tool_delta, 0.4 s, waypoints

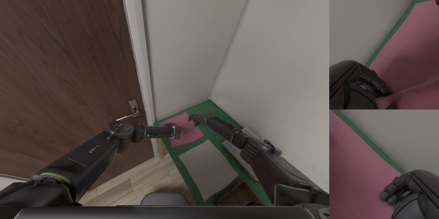R 211 707 479, 3 100 2, -39 -1 92, 55, tips 12 4 104, 18 70 105, 3 73 105, -11 68 102, -22 69 92. L 40 708 402, -3 100 1, 19 1 -98, 18, tips 13 -30 101, 17 -59 104, 3 -62 104, -11 -64 103, -24 -65 92. Base. Head 0 49. Camera 719, 0 75 66, 100 0 0

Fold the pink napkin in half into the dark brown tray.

R500498504500500500483t500502500i500495500m500494500r500492500l499507499 L499500502500500500482t501490497i500512498m500510500r500511500l501510500 B500500500
